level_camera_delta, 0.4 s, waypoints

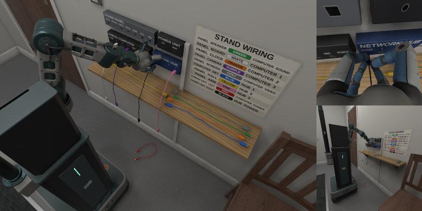R -30 768 870, 50 64 58, 24 54 -81, 9, tips 0 -13 158, 21 0 124, 0 15 160, -20 0 161. Base. Camera 1693, 0 80 61, 100 0 0

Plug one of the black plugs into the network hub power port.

R497500499501500499491t500499500i500500500m500491496r510500496
